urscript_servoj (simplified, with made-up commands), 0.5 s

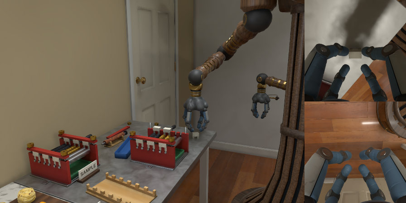R joints -50 -24 51 117 18 -101 -66, 421 -358 725, 0 -1 -100, 32 95 0, 31, tips 0 -25 178, 26 0 179, 0 26 178, -26 0 179. L joints -34 71 131 136 -47 -79 -9, 314 411 829, 0 0 -100, 24 -97 0, 48, tips 0 34 179, 34 0 179, 0 -34 179, -33 0 179. Torso joints 413. Base. Camera -685 1362 1309, 81 -54 -23, -56 -83 -3
right: servoj([-0.8779, -0.4126, 0.8897, 2.0373, 0.3157, -1.7553, -1.1506])
right: rq_move(214)
right: set_thumb([0.000, -0.025, 0.178])
right: set_index([0.026, 0.000, 0.179])
right: set_middle([0.000, 0.026, 0.178])
right: set_ring([-0.026, 0.000, 0.179])
left: servoj([-0.6017, 1.2420, 2.2806, 2.3728, -0.8195, -1.3742, -0.1624])
left: rq_move(192)
left: set_thumb([0.000, 0.034, 0.179])
left: set_index([0.034, 0.000, 0.179])
left: set_middle([0.000, -0.034, 0.179])
left: set_ring([-0.033, 0.000, 0.179])
set_torso([0.413])
set_base([0.000, 0.000, 0.0000])

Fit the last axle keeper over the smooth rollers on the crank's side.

right: set_thumb([0.000, -0.026, 0.178])
right: set_index([0.027, 0.000, 0.179])
right: set_middle([0.000, 0.025, 0.178])
left: servoj([-0.5995, 1.2096, 2.3285, 2.3165, -0.7717, -1.3364, -0.1427])
left: rq_move(193)
left: set_ring([-0.034, 0.000, 0.179])
set_base([0.000, 0.000, -0.0001])
